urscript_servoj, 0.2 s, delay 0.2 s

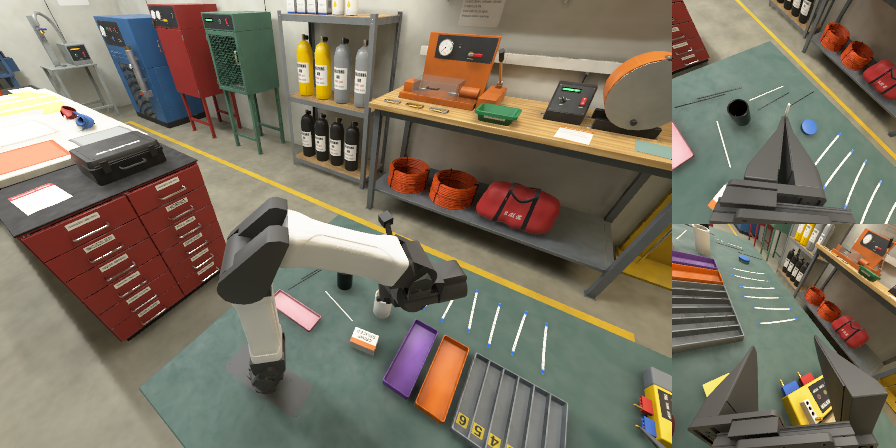R joints -54 18 126 67 20 22, 311 -364 114, 66 69 -30, 71 -43 56, 75. L joints 51 2 112 59 143 -96, 374 169 184, 67 44 -59, 58 -82 4, 2. Camera -86 42 656, 67 38 -64, 49 -87 0
servoj([-0.9424, 0.3115, 2.1962, 1.1657, 0.3547, 0.3870]) # right
rq_move(0) # right
servoj([0.8954, 0.0307, 1.9634, 1.0212, 2.5026, -1.6719]) # left
rq_move(250) # left

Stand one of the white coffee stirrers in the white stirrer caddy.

servoj([0.9359, 0.0265, 1.9828, 1.0168, 2.5220, -1.7576]) # left
rq_move(255) # left
